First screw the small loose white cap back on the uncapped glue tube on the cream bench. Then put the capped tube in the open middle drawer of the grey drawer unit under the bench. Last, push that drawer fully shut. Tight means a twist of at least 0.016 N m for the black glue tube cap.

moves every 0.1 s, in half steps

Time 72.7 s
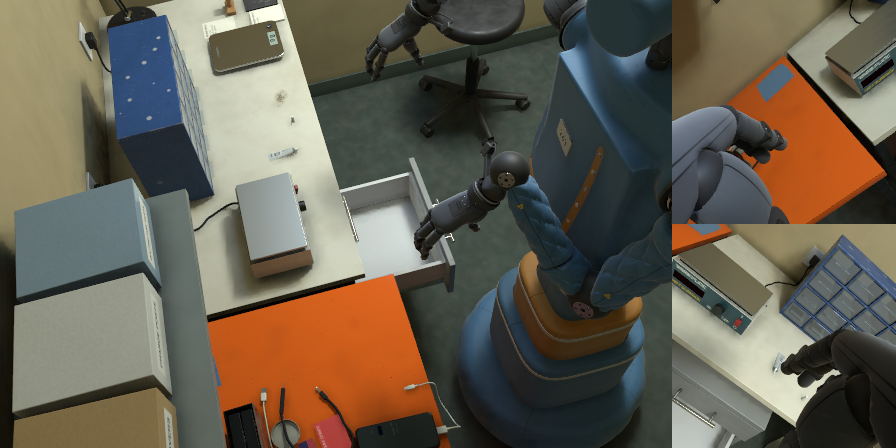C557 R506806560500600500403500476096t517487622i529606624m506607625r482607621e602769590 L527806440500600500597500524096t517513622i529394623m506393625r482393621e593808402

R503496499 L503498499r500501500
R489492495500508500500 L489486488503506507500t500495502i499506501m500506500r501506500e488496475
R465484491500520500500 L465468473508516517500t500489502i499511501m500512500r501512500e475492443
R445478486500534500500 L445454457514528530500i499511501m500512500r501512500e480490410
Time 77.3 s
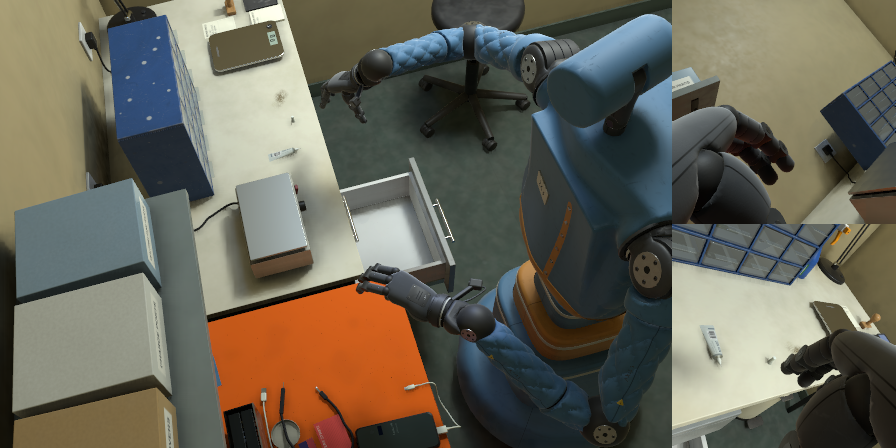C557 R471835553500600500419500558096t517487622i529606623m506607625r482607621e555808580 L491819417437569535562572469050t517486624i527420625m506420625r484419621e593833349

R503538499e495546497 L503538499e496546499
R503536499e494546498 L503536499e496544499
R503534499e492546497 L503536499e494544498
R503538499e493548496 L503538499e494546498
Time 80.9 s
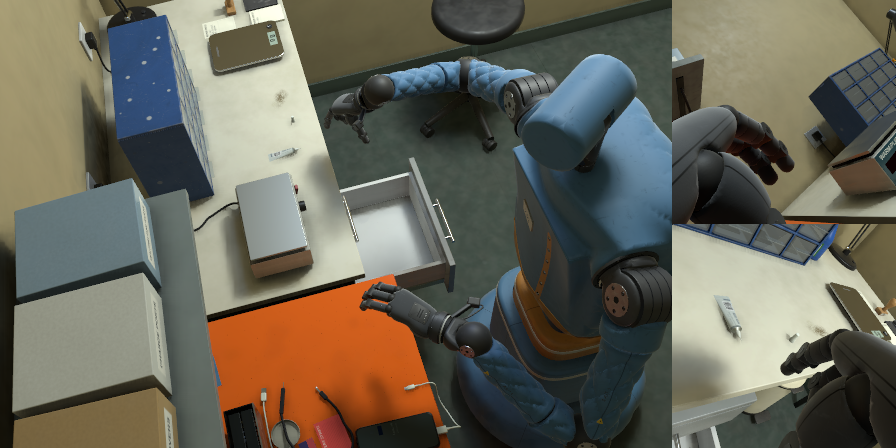C557 R472854553500600500419500559071t517487622i529605624m506544576r487540572e554835578 L491838417437569535562572469050t517486624i527420625m506420625r484419621e590858349

R494502500500504500500t500506502i499488502
R484508501500512500500t500512502i498484499
R473514503501518501500t500514501i499486497
R461520505501522501500t500510500i499489491
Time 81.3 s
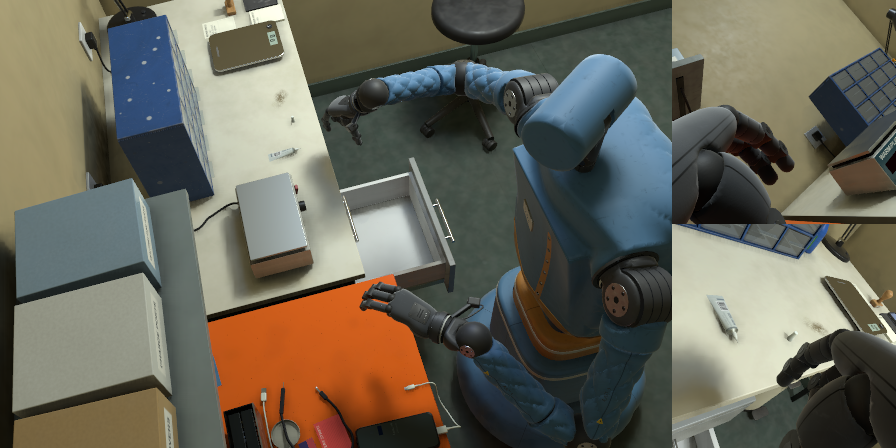C557 R468856554500600500424500565052t517498624i527589623m506544575r487540567e550836576 L491838417437569535562572469050t517486624i527420625m506420625r484419621e590858349

R452522506500524500500t500508495i499489486
R444524507500526500500t500510488i499489488
R440524505501526501500t500512485i499491493
R440522505501526501500t500511488i500497498
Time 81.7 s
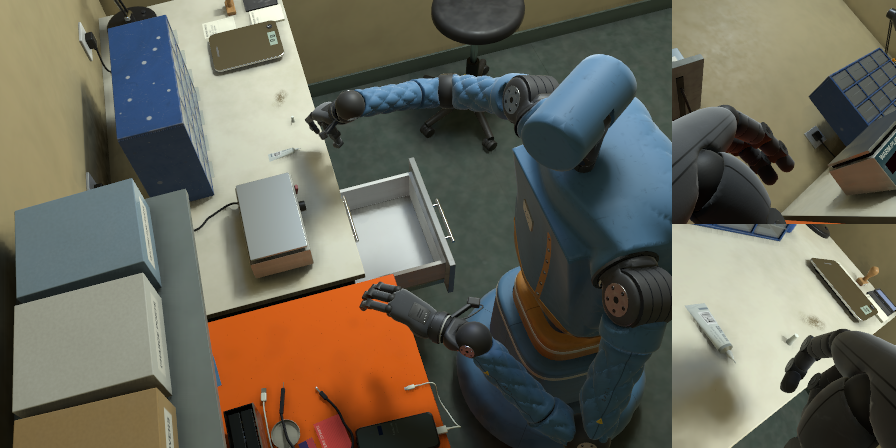C557 R458861555501600500436501577035t517509617i527577610m506544575r487540567e539839567 L491838417437569535562572469050t517486624i527420625m506420625r484419621e590858349

R440518505500528503500t500507495i500499499
R439514504500532503500t500505501i499492497m500500498r500500499
R440508502501534501500t500500499i500499500m500500499r500500501
R445502501501534501500t500503498i500498500r500501500
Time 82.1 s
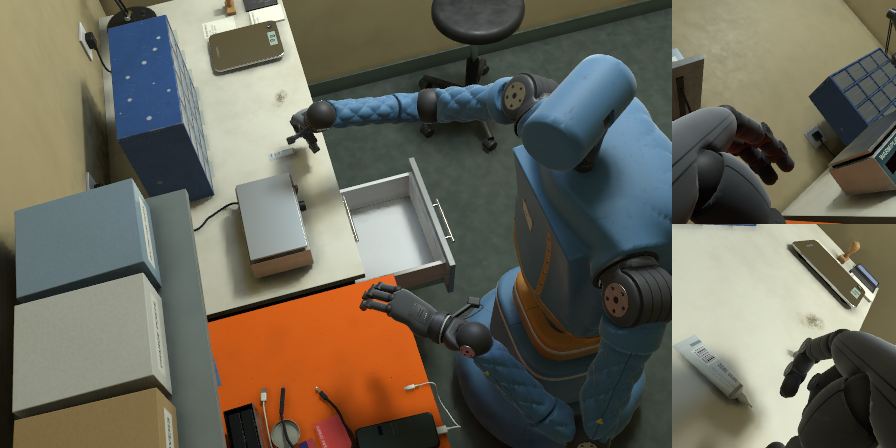C557 R442866556501600500458501591022t517518610i526570608m506544574r487540566e526838555 L491838417437569535562572469050t517486624i527420625m506420625r484419621e590858349

R450494501501534501500t501509496i500495499m500500498r500500498
R457488500501536501500t500498499i500502500m500500501r500500499
R468482497501534501500t500499500r500500501
R478480496501532501500
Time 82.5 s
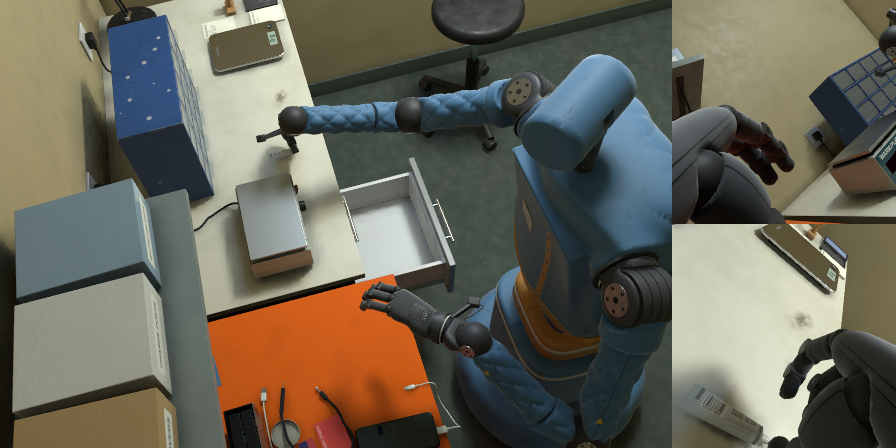C557 R432864556501600500483500599021t518520607i526571608m506544574r487540566e514831542 L491838417437569535562572469050t517486624i527420625m506420625r484419621e590858349

R486480496501530501500r500500501
R493484495501526501500
R499494496501518501500
R503504497500512500500
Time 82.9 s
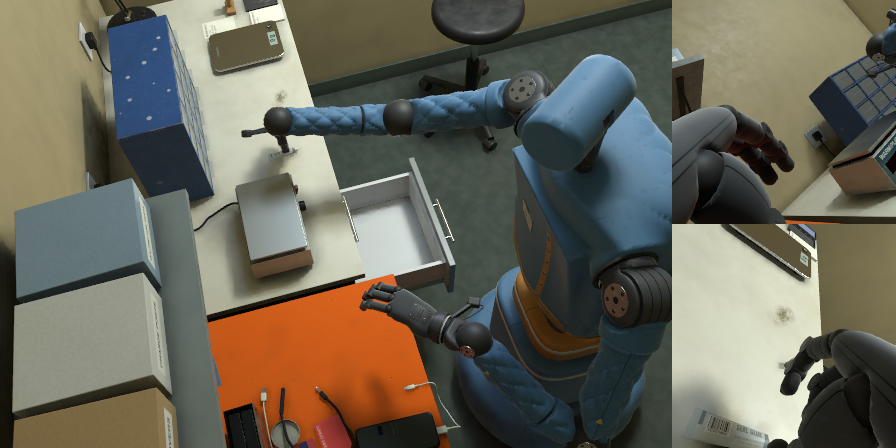C557 R430862556500600501502499600022t517520608i526573609m506544575r487540567e508824535 L491838417437569535562572469050t517486624i527420625m506420625r484419621e590858349

R504506499
hold
hold
hold
R503498500
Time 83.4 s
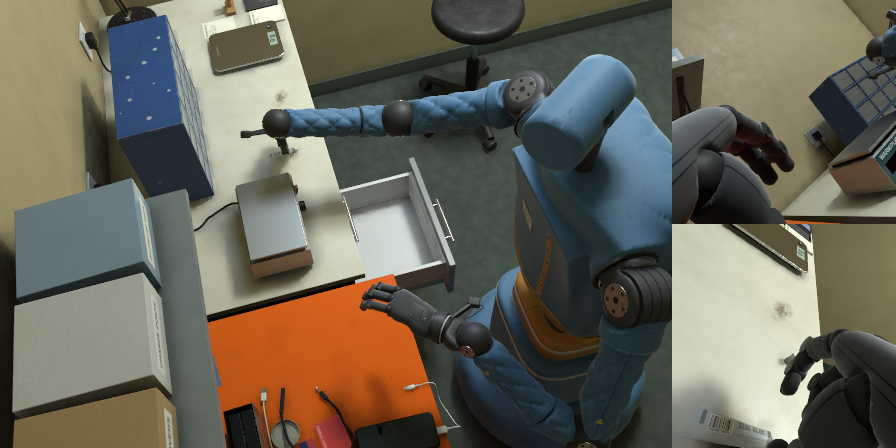C557 R430863555500600500504500600022t517520608i526573609m506544575r487540567e508824534 L491838417437569535562572469050t517486624i527420625m506420625r484419621e590858349

R503500500
R504510499
R504524499499502501500
R504540499
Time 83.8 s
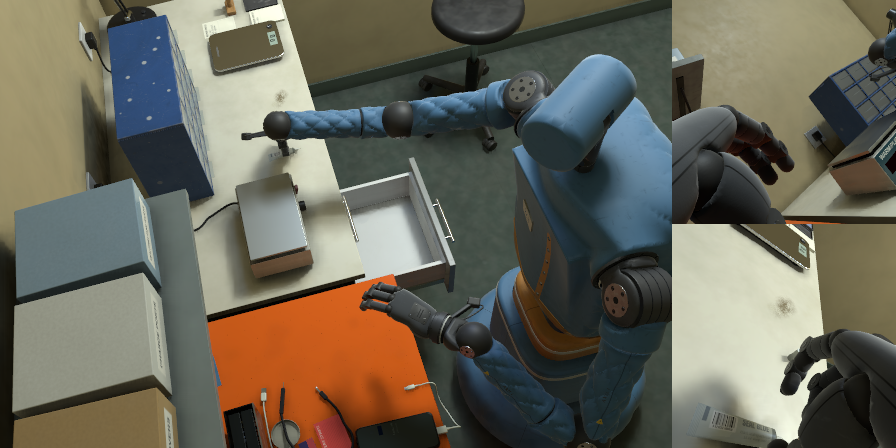C557 R430866555500600500505500600022t517520608i526573609m506544575r487540567e508825534 L491838417437569535562572469050t517486624i527420625m506420625r484419621e590858349

R504548499
R504542499
R503530500501500501500
R503520500
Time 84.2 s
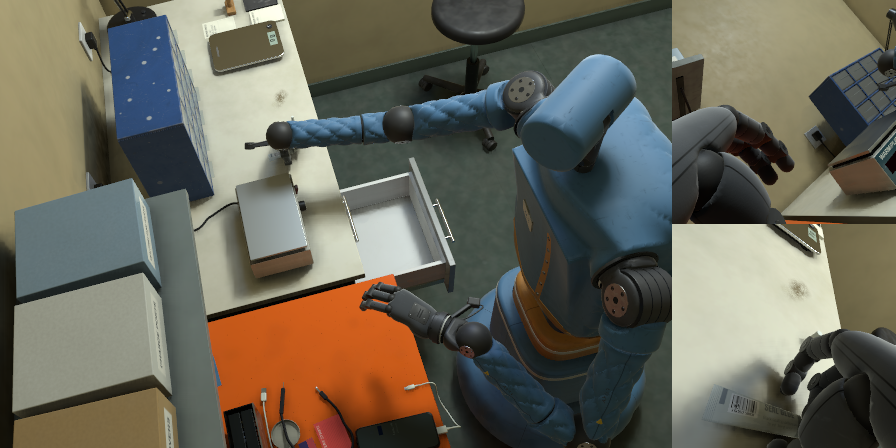C557 R430876555500600500505500600022t517520608i526573609m506544575r487540567e508827532 L491838417437569535562572469050t517486624i527420625m506420625r484419621e590858349

R504512499
Ri500500501
R504508499
hold
Rt500499501
R504506499t500503501i500497501
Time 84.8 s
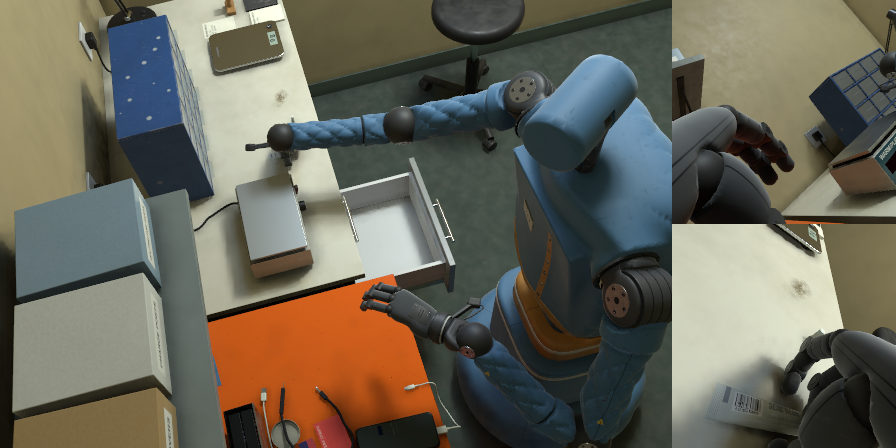C557 R430876555499600500506500600022t517520607i526573608m506544575r487540567e508827532 L491838417437569535562572469050t517486624i527420625m506420625r484419621e590858349

R504504499t500504501i500496501
R504502499
Ri499496500
R506502500t500503500i499495500
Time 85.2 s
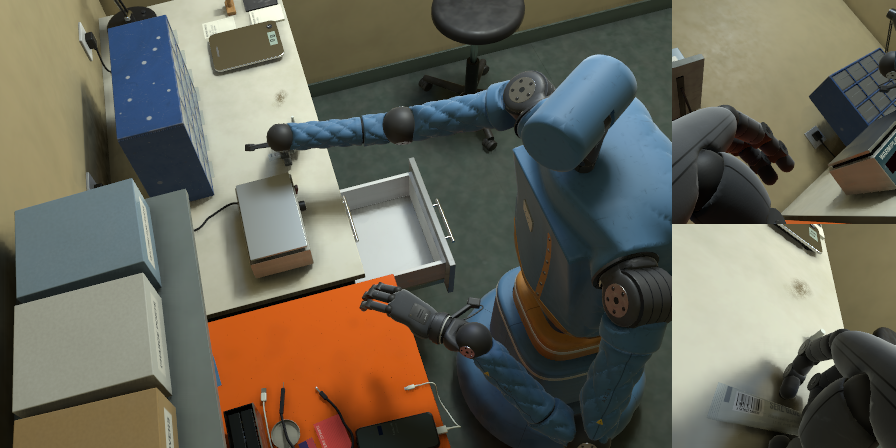C557 R430876555499600500505500600017t517523607i526568608m506544575r487540567e508827532 L491838417437569535562572469050t517486624i527420625m506420625r484419621e590858349

hold
Rt500503500i499496500
Ri499496501
R506500500t500503501
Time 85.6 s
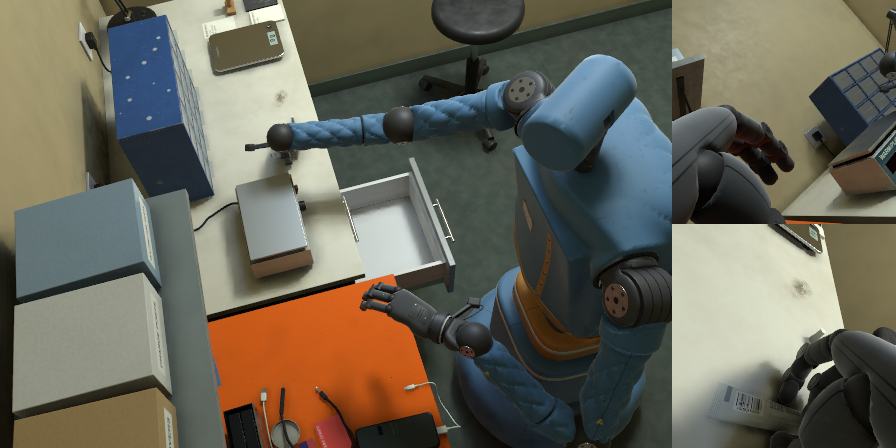C557 R430876555499600500505500600011t517526607i525563608m506544575r487540567e508827532 L491838417437569535562572469050t517486624i527420625m506420625r484419621e590858349

Rt500503501i500496501
Rt500504500i500495500
Rt500504500
Rt500500499i500499500
Rt501502499i500498498m500500498r500500499
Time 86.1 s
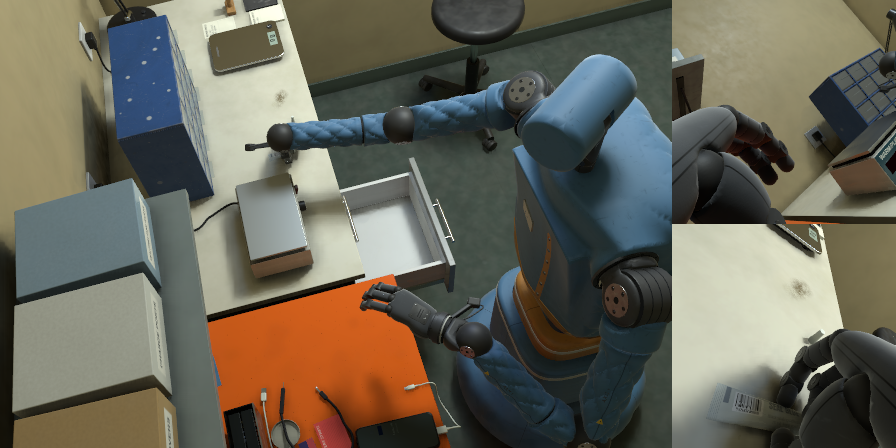C557 R430876555499600500505500600007t517528607i525560609m506544575r487540567e508827532 L491838417437569535562572469050t517486624i527420625m506420625r484419621e590858349

Rt501504498i500495497m500500497r500500497
Rt501505499
Rt501505499i500494498m500500497r500500497
R504490499m500500497r500500497 L500494500500502503500t500496500i500504500m500504500r500504500
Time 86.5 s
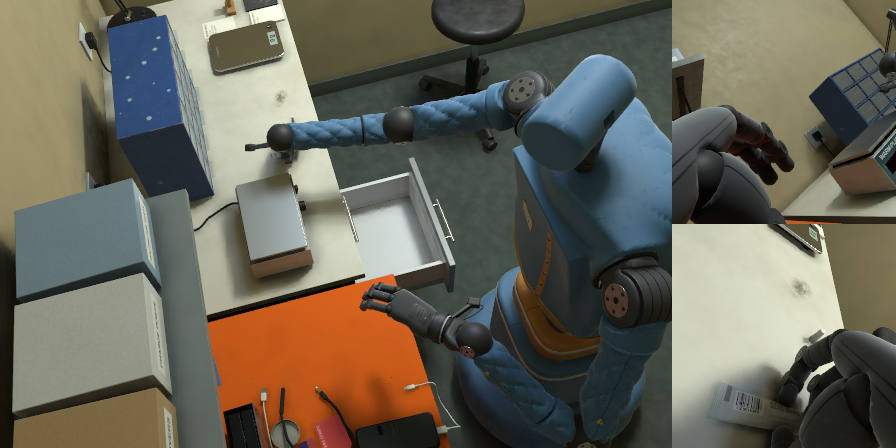C557 R430876555499600500505500600006t517529607i525560608m506544572r487540564e508827532 L491838417437569535562572469050t517486624i527420625m506420625r484419621e590858349

R502464493497496500500m500500497r500500497 L494486500500506506500t500491500i499509500m500510500r501510500
R497432481494486502500 L482470500499512511500t500498500i500501500m500501500r501506500
R492412461490466506500m500500497r500500497e510504532 L464444502499518517500t501486498i499507499m500504499r501506500
R492410443485448510500t501507498i500494498m500500497e516510536 L450424507499520520500t500498500i500503500m500503500
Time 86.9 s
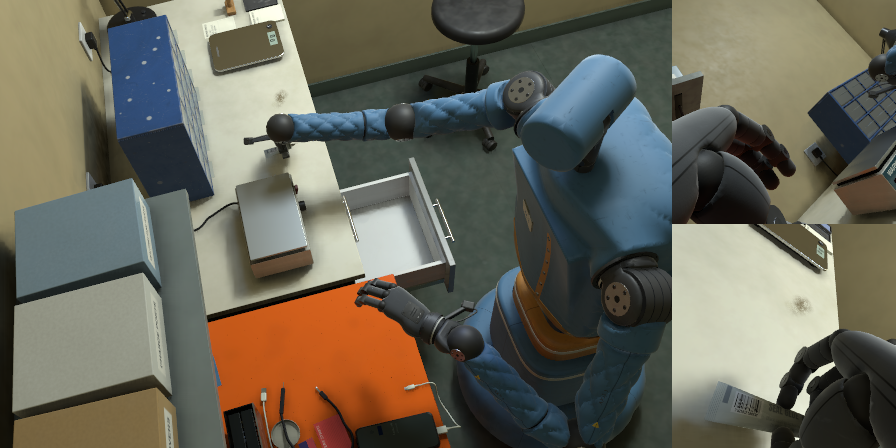C557 R428864551497600496493504600006t517529608i525558608m506544569r487540561e510828536 L486831417435564540553577463039t517480624i526425625m506425625r485427621e584852344

R496416426481438514500e521516532 L445416514497522524500t500496500r500505500
R501422414479432519500m500500497r500501498 L448418522496524525500t499499500i500504500m500504500
R510430408482430522500 L455430527496524525500t500490498i500505499
R517436405484432525500 L463440533499522525500t502476493i499513497m500506498
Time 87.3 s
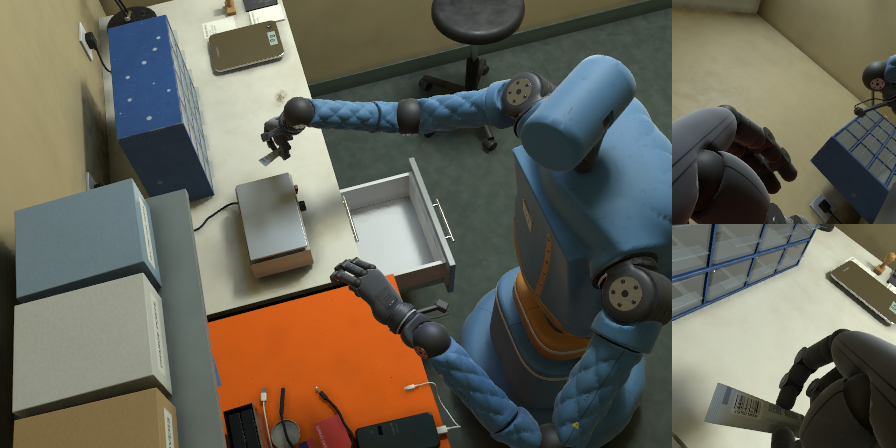C557 R428848532490597480445512583005t517529608i525558609m506544565r487541558e515832543 L475814422432553550531583454027t517474623i526431624m506430624r486432621e567834337

R524446409486438526500t501507497m500501498r500501499 L474456537499518525500t500497500i500501500m500501500
R527454417486442526500 L481468536499514523500t500507502i500497501
R533458414487442528500 L488480540499514523500i501494502e453396499
R542458406487440533500 L496490549496516525500e455422516
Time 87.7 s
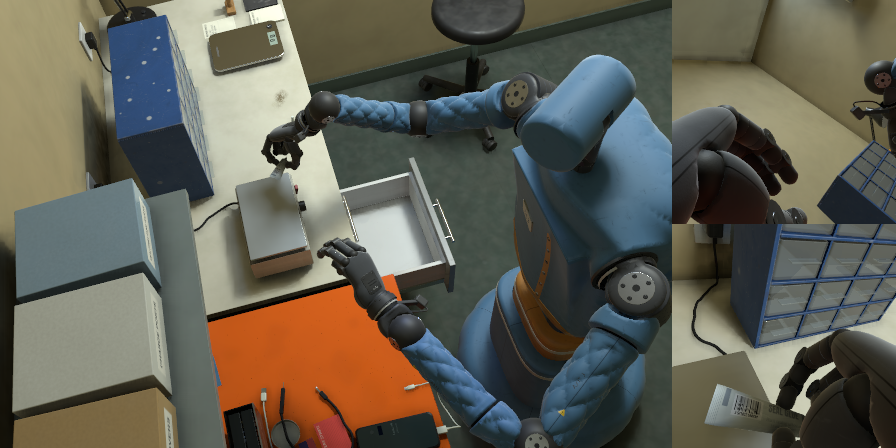C557 R433838513484592465413503550006t516529608i525558609m506545563r487542557e521839546 L469807431430541558510586450023t517472623i525432624m506432624r486432621e556813335

R551460401488438538500 L507504558494518527500e459462529
R557462401491440541500e538534512 L512514562497516527500e463492536
R561466403490442543500 L518526565497514527500
R566468406492442545500 L523534568496514528500
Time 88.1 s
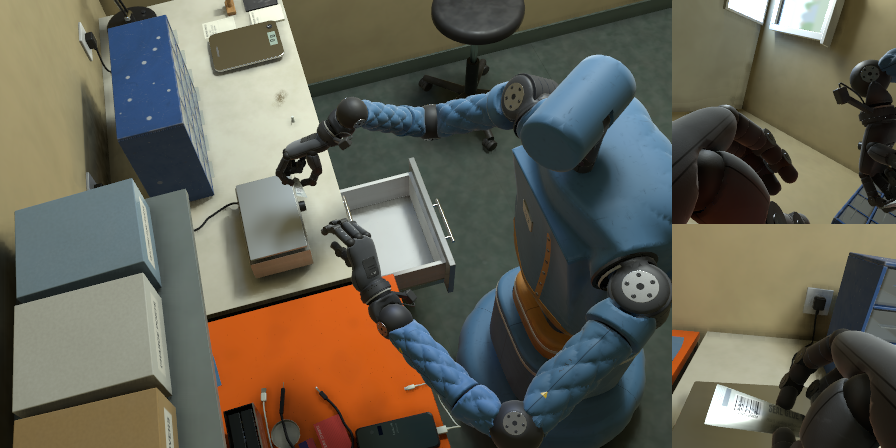C557 R445830491476583450403477508006t516529608i525558609m506545563r487542557e529846549 L470809444430529565486584448026t517474624i525432625m506432624r486432621e549809341

R566472417492446545500 L525542567497512527500
R559478428493452544500 L523544562499512525500
R545484449494460538500 L517536549497510521500
R527490470495470531500 L510524532498506515500
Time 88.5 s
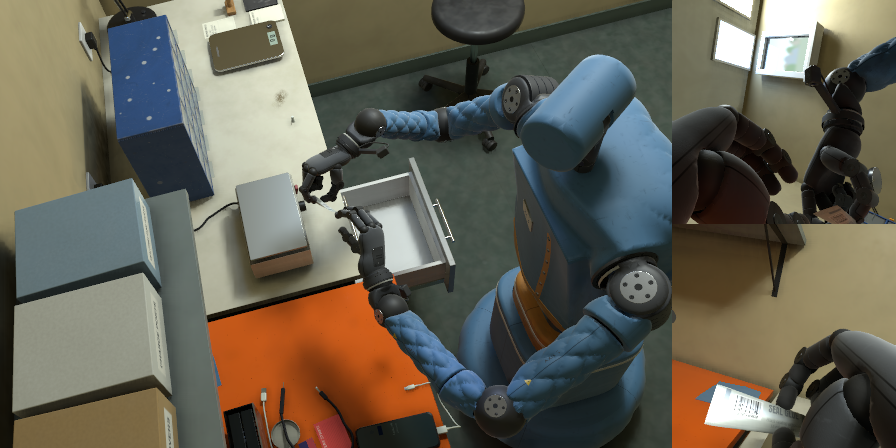C557 R457825476472573438418448476006t516530608i525558609m506545563r487542557e537851551 L475818458432517571466578448026t517474624i525432625m506432624r486432621e544816351

R513494488498484518500 L503510516498502510500
R506498495498494507500 L502502506
hold
hold
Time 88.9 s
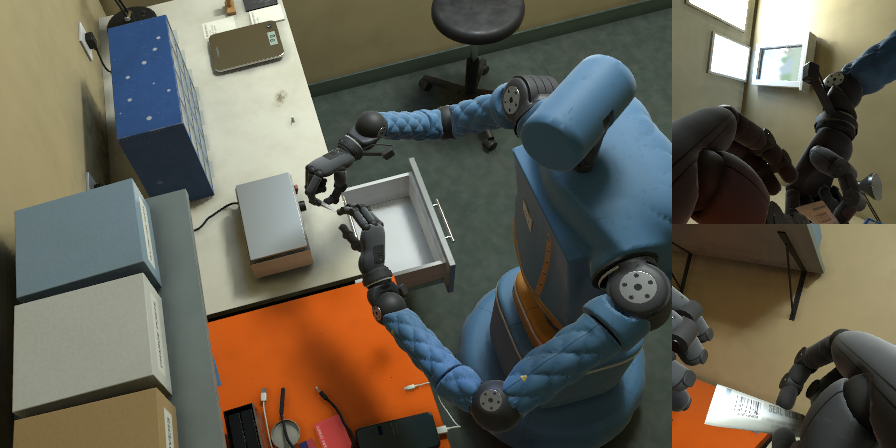C557 R458825474470569435425441471006t516530608i525558609m506545563r487542557e539852552 L475820460432515572462576448026t517474624i525432625m506432624r486432621e543817353

hold
hold
R504496499
R506496498 L503494497
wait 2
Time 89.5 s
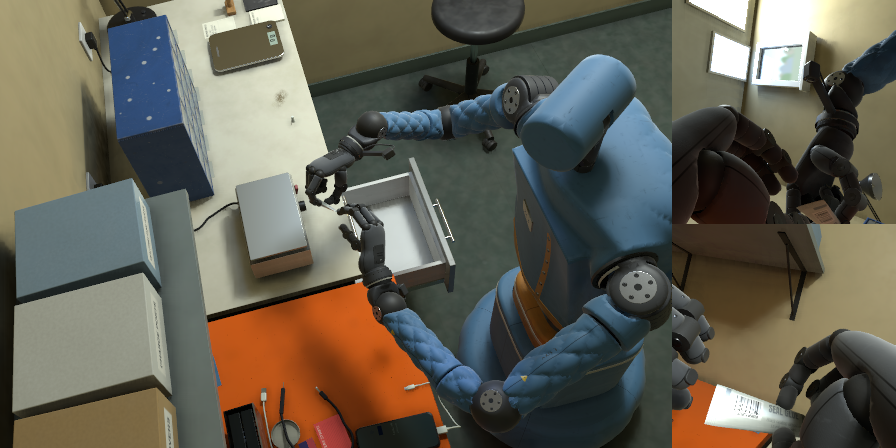C557 R459824474470569435425441471006t516530608i525558609m506545563r487542557e539852552 L475820460432515572462576448026t517474624i525432625m506432624r486432621e543817353

hold
L497504511503496503500
L489508526504492507500
L478510536504492507500
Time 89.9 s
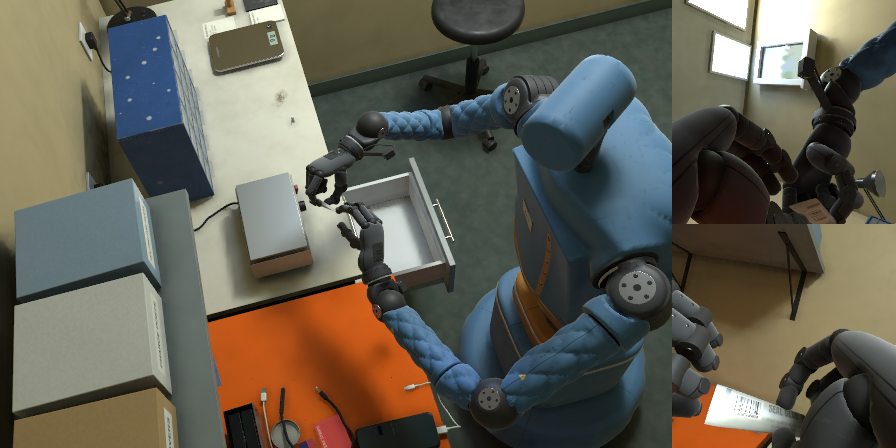C557 R459824474470570435425441471006t516530608i525558609m506545563r487542557e539852552 L473821463429513570462576448026t517474624i525432625m506432624r486432621e543820356

L472506535
L476504527501498501500
L483500517
L494498508
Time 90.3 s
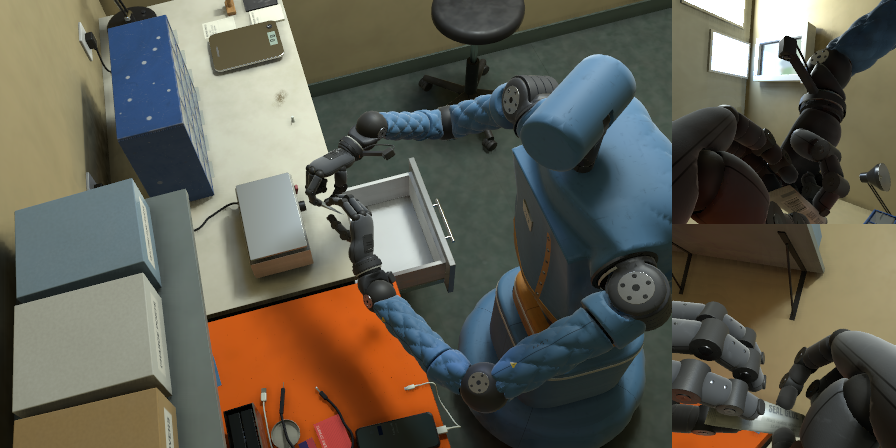C557 R459824474470570435425441471006t516530608i525558609m506545563r487542557e539852552 L468822469428510569461576448026t517474624i525432625m506432624r486432621e539822364

hold
hold
Lt500496500i500503500m500502500r500503500
R501496499 Lt500494500i500505500m500505500r500505500
Rt503507496i500495498r500501499 Lt500494500i499505500r500505500
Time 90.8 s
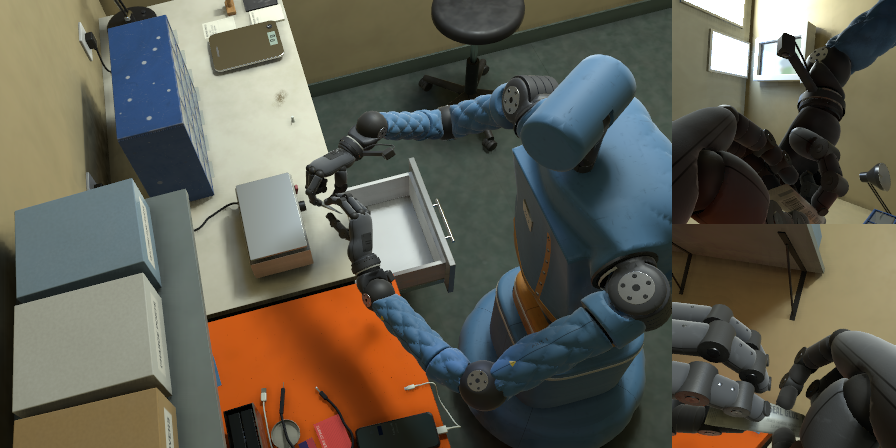C557 R458824474470569435425441471006t516530608i525558609m506545563r487542557e539852552 L467822469428510568461576448022t517472624i525434625m506433624r486434621e539822364

Lt500495500i499505500m500505500r500505500
Lt500495500i499506500m500505500r500505500
Lt500495500i499506500m500505500r500505500
Lt500495500i499506500m500505500r500506500
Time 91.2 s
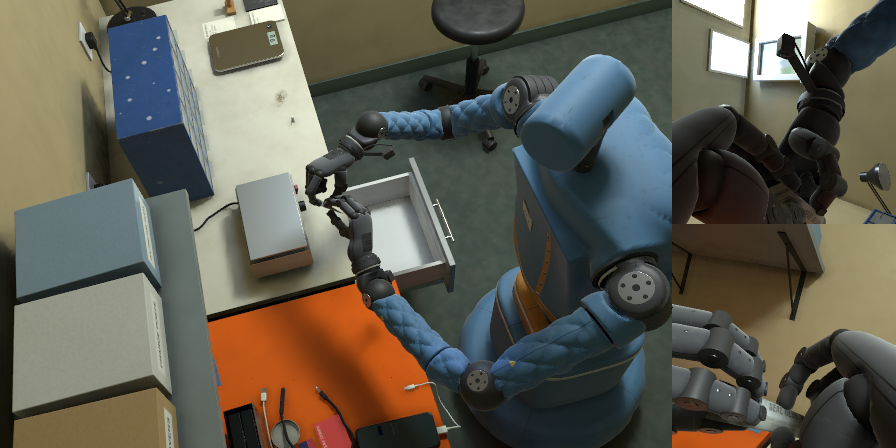C557 R458824474470569435425441471006t518530608i525558609m506545563r486543556e539852552 L467822469428510568461576448009t517466624i525441625m506440624r486440621e539822364

Lt500495500i499506500m500505500r500506500
Lt500500499i499506500m500501500r501506500
Lt500494498i500503499m500501499
Lt502484494i499507496m500504498
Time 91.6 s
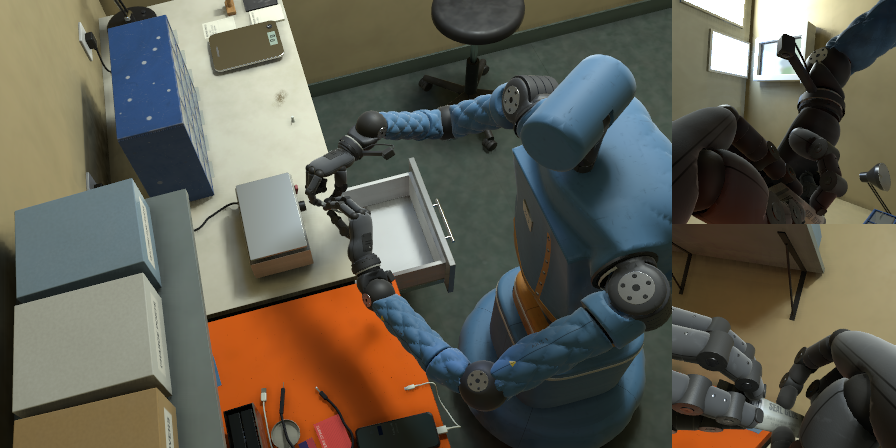C557 R458824474470570435425441471006t518530607i525559609m506545563r486543556e539852552 L467822469428510568461576448005t517465624i524446626m506442625r487446621e539822364

Lt503474490i499511494m500507497
Lt504474489i499512494m500508497
Li499514494m500509496r500501500
Lt504477490
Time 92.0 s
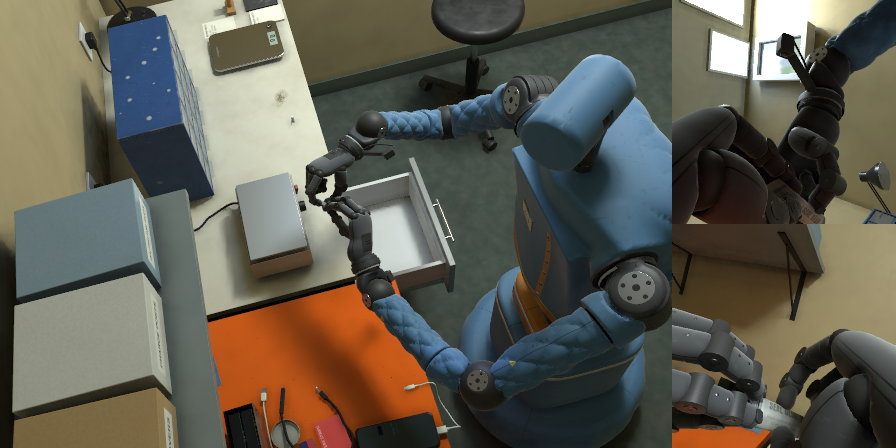C557 R458824474470569434425441471006t518530607i525559609m506545563r486543556e539852552 L467822469428511568462576448001t516461623i524445624m506441625r487448621e539822364

hold
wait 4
Rt500503499i500497499
Rt500500501i500499500
Rt500499500i500501500
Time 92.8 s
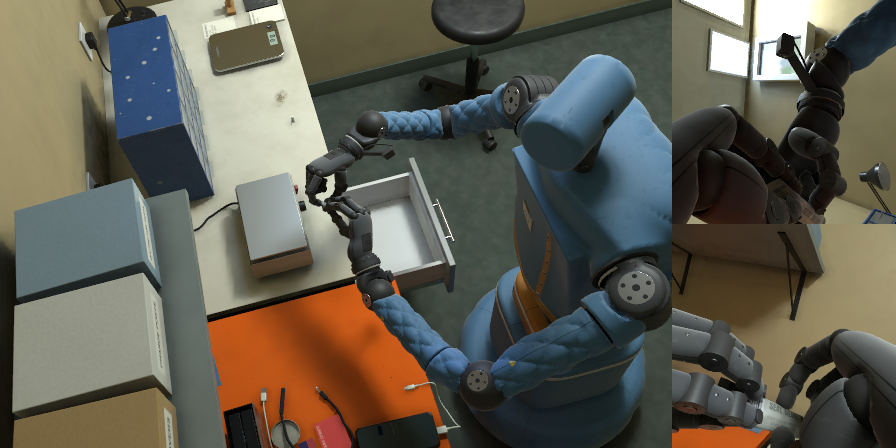C557 R458824474470569435425441471006t518529608i525559609m506545563r486543556e539852552 L467822469428511568461576448001t516461623i524445624m506441625r487449621e539822364

Rt500498500i500502500
Rt500498499i500502499
Rt500497500i500503500
Rt500491501i501510500m500499504r500498504
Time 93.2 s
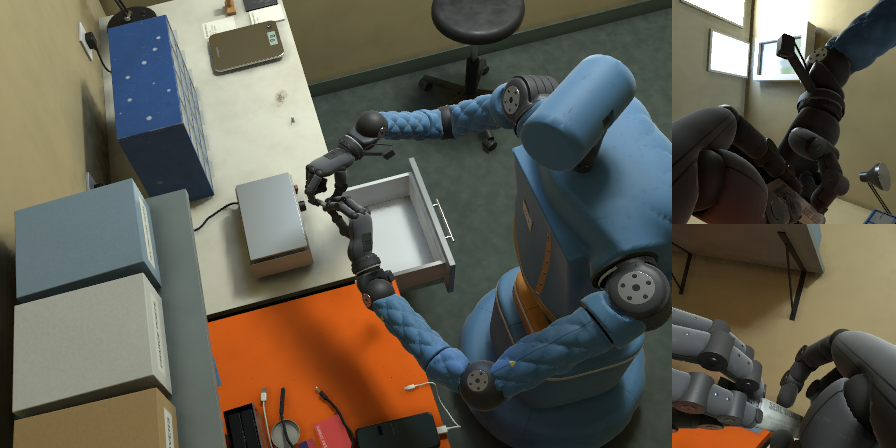C557 R458824474470570435425441471010t518527607i525561609m506545563r486543556e539852552 L467822469428510568461576448001t516461623i524445625m506441625r487449621e539822364

Rt500487501i501513500m500500506r500497506
Rt500492501m500500506r500498507
Rt500498500m500500506r500499506
Rt500502499m500500505r500500505
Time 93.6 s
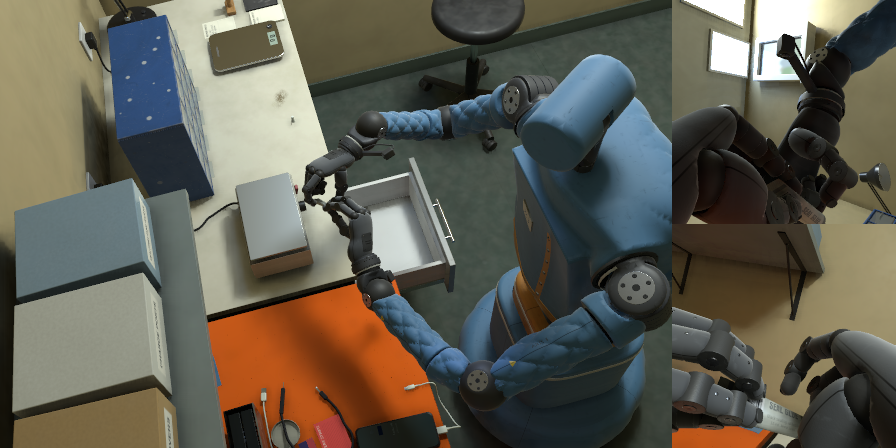C557 R458824474470570435425441471026t517517608i526574609m506544570r487540563e539852552 L467822469428510568461576448001t516461623i524445625m506441625r487449621e539822364

Rm500499505
hold
hold
Lt505478490m500510495
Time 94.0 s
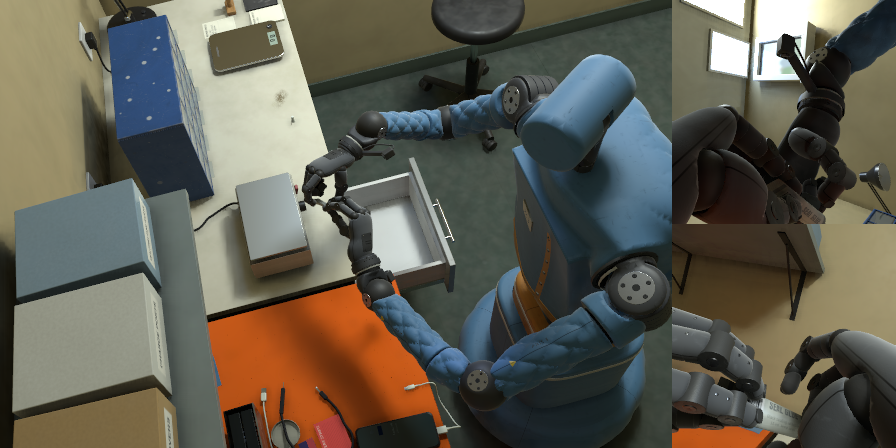C557 R458824474470569435425441471024t518518607i526574609m506543575r487540566e539852552 L467822469428510568461576448001t516461623i524445625m506441625r487449621e539822364

hold
R502488509
R503476527
R496470547
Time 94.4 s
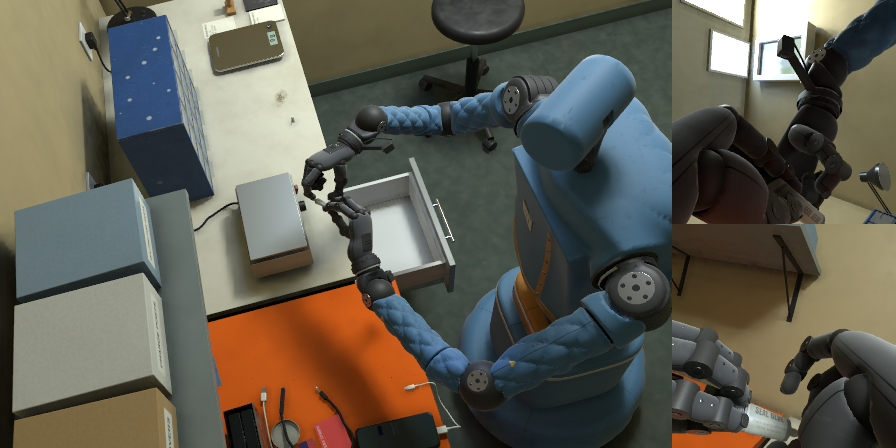C557 R458821478470570435425441471024t518518607i526574609m506543575r487540566e539850554 L467822469428510568461576448000t517461623i524445625m506442624r487449621e539822364

R484474557
R474482552
R474490540
R483494523
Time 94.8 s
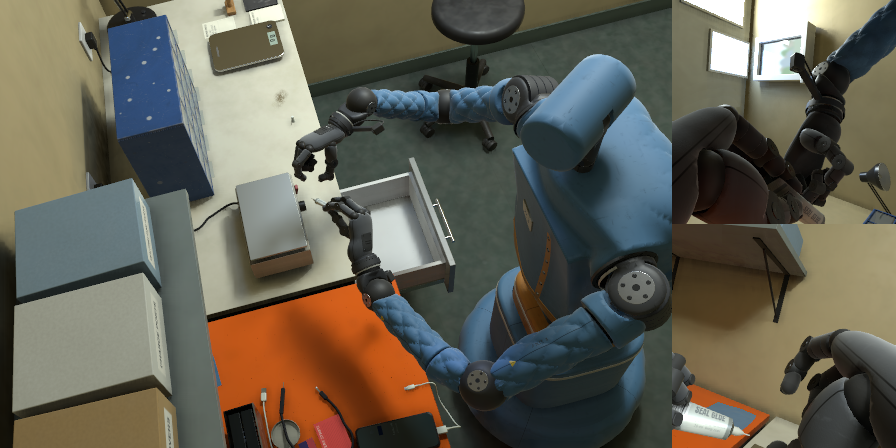C557 R453819488470569434425441471024t518518607i526574609m506543575r487540566e538845560 L467822469428511568461576448000t517461623i524445625m506442624r487449621e539822364

R495496510
hold
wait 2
Rt500500501i500501502m500500501
Rt499495508i500507510m500501512
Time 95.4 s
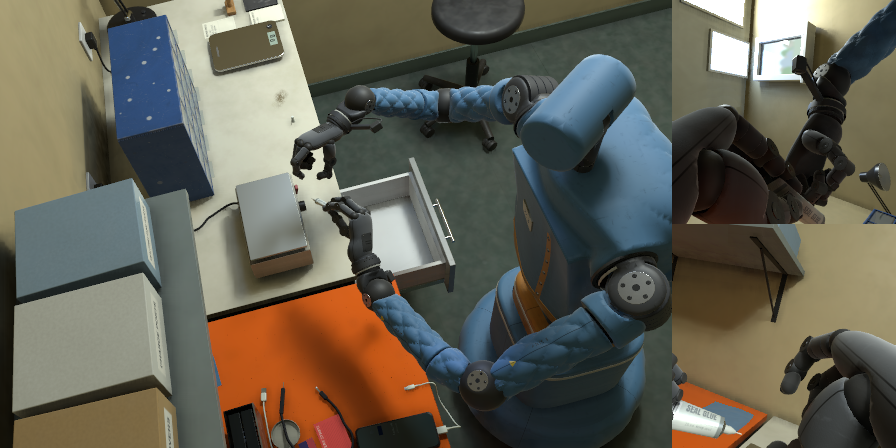C557 R452819489470569435425441471024t517518608i527575610m506543575r487540566e538845561 L467822469428511568461576448000t517461623i524445625m506442624r487449621e539822364

Rt499485514i501519515m500515534
Rt499474514i502525512m500538546
Rt500475507i502520505m500558537
Rm500546518
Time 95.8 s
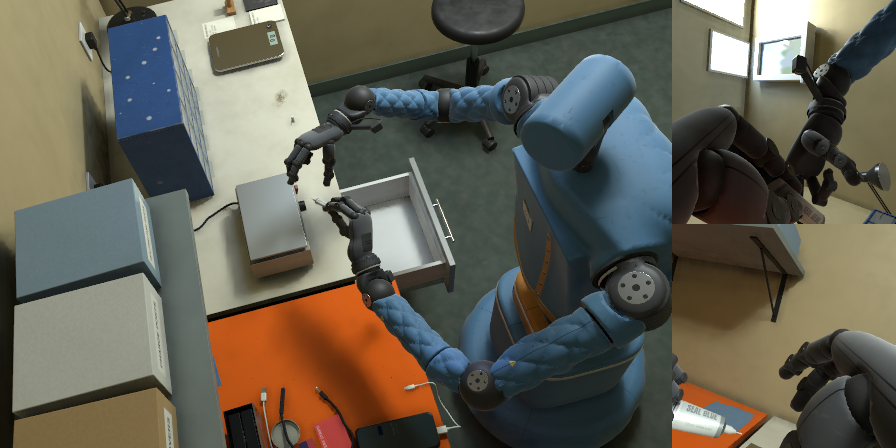C557 R452819489470570435425441471085t516492623i529601624m506586625r487540566e538845561 L467822469428511568461576448000t517461623i524445625m506442624r487449621e539822364

Rt501492499i500504500m500528503
Ri500504499m500513499
hold
hold
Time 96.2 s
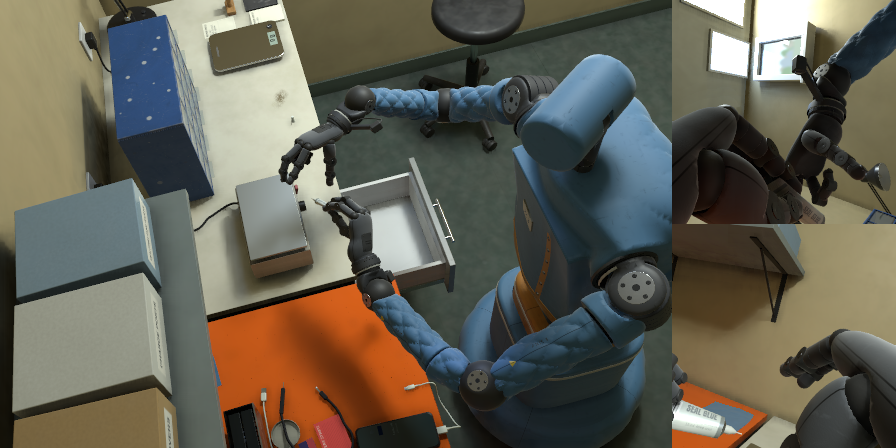C557 R452819489470569435425441471096t517487622i529603625m506606624r487540566e538845561 L467822469428511568461576448000t517461623i524445625m506442624r487449621e539822364

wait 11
Lt503478491i499515493
hold
hold
hold
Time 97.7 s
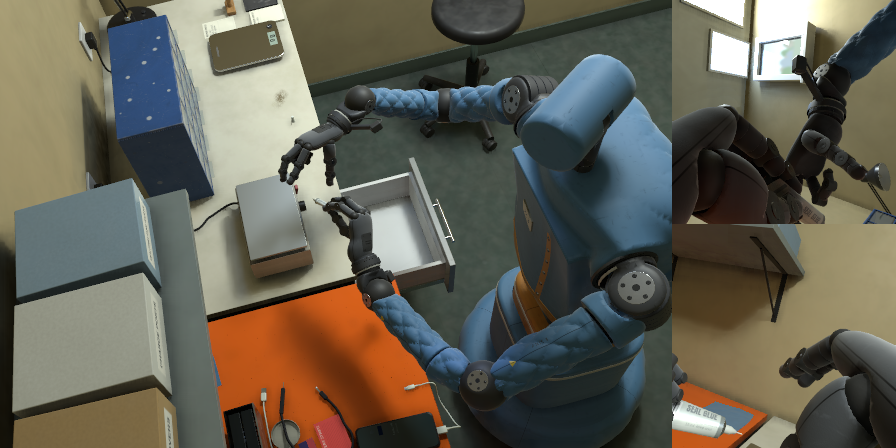C557 R452819489470569435425441471096t517487622i529602625m506607624r487540566e538845561 L467822469428511568461576448001t517461623i524445624m506443624r487449621e539822364

hold
hold
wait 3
R496502522503502495500t500511502i500498500m500495500
R489510550509506489500t500516502i499492500m500489500
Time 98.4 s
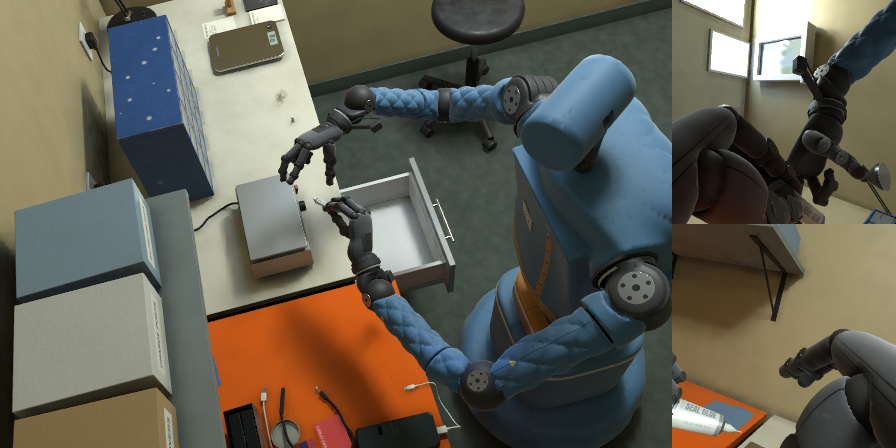C557 R452819491471571435424442471096t517489622i529601625m506606624r487540566e539844562 L467822469428510568461576448001t517461623i524445624m506443624r487449621e539822364

R482524573512512484500t500517501i499490499m500487500
R477538582512514481500t500512500i499493499m500488500
R475546586515514481500t500511500i499493499m500488500
R475546589515516481500t500513500i499490500m500488500
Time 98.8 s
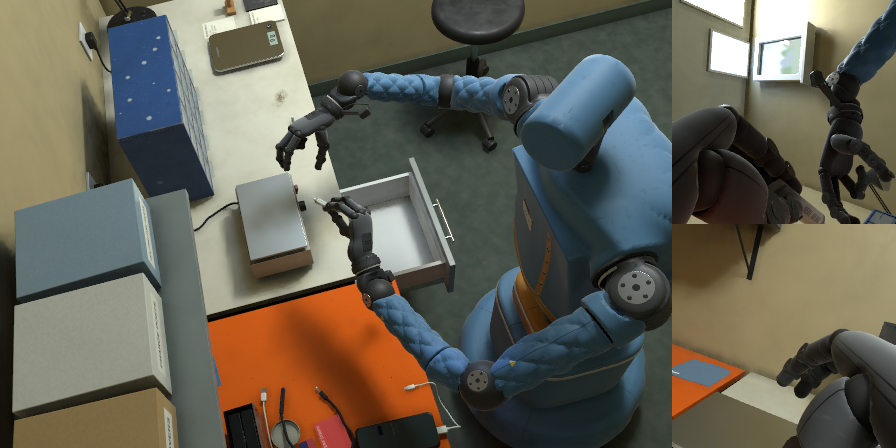C557 R447828509476580445414456474067t517507624i528591625m506591624r487540566e541838569 L467822469428511568461576448001t517461623i524445624m506443624r487449621e539822364

R476546591515516481500t500516500i499489500m500488500
R478546589517516483500i499489500m500488500
R479544591517518483500t500509500i499488500m500488500
R481542592518518484500t500506500i499488500m500488500
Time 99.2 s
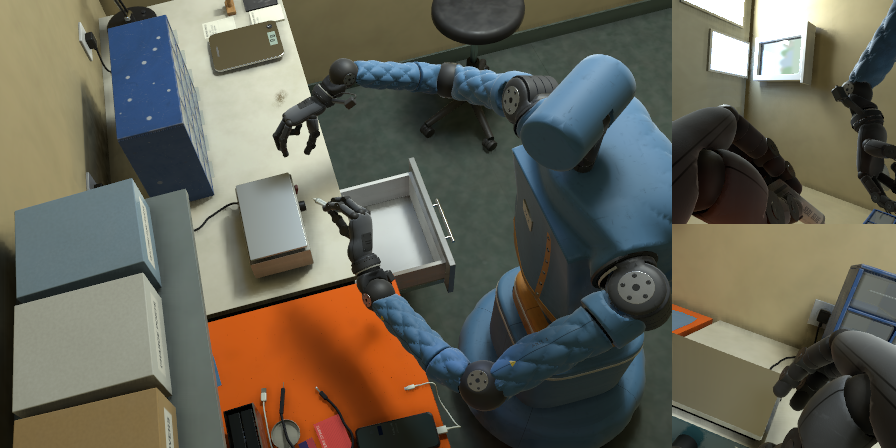C557 R441839529481588457406471481037t517522624i526577625m506576624r487540566e542833574 L467822469428511568461576448001t517461623i524445624m506443624r487449621e539822364

R479540594518520484500t500501500i499494500m500495500
R480538595519520483500t500502500i500495500m500495500
R483532595521522484500t500502499m500499499
R487530597521522484500t500501500m500498500
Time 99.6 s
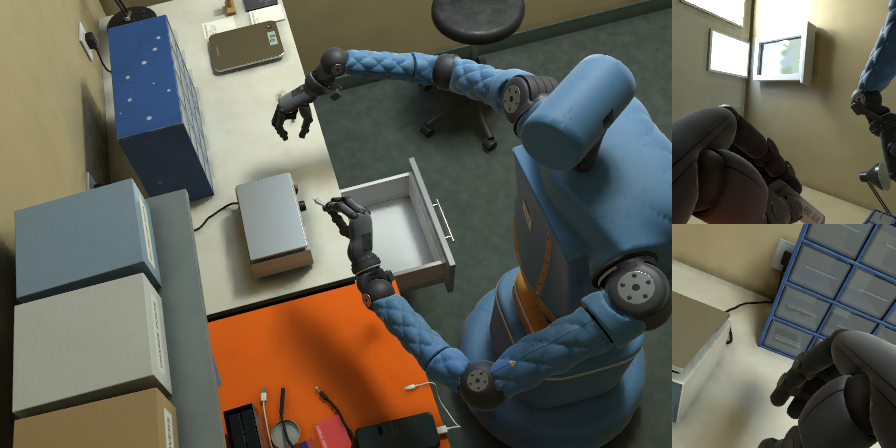C557 R437848551488595472401485493027t517525624i525568625m506568624r487540566e540828576 L467822469428511568461576448001t517461623i524445624m506443624r487449621e539822364

R489528599524524484500t500502500i500498500
R490526597526526485500t500505499i500497499m500497500r500500499
R495522588525526486500t500501500i500499500m500499500r500500501
R498522576522524489500i500501500
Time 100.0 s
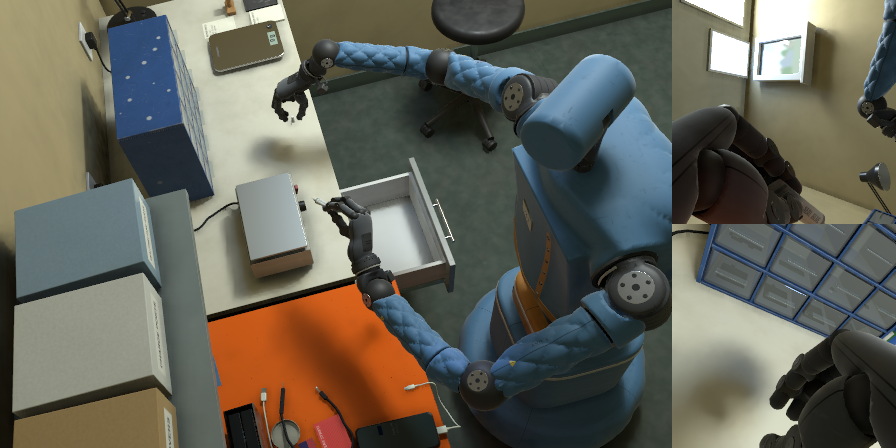C557 R434855573496599491401497510021t517529623i525566624m506566624r487540566e537823576 L467822469428511568462576448001t517461623i524445624m506443624r487449621e539822364

R501528552517516493500r500500501
R503530527512510495500t500498500i500501500
R504518510
hold
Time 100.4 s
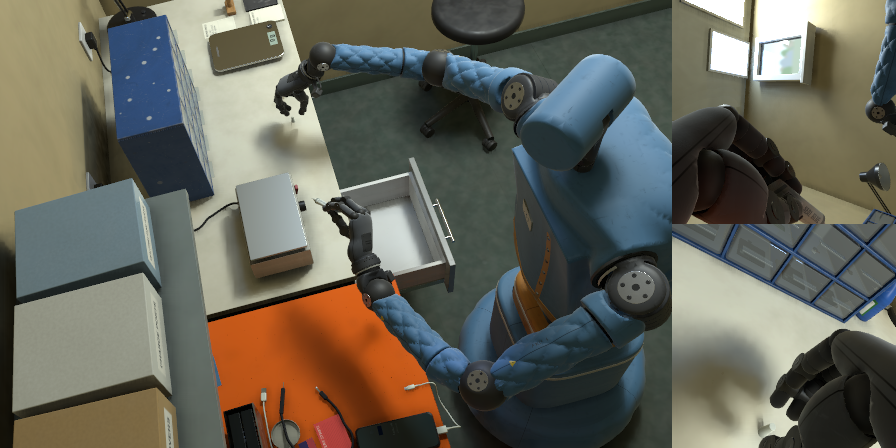C557 R434861581500600499402500518024t517527623i525567625m506567624r487540567e535824575 L467822469428511568462576448001t517461623i524445624m506443624r487449621e539822364

R504496499501500501500
hold
R501496499
R501496499
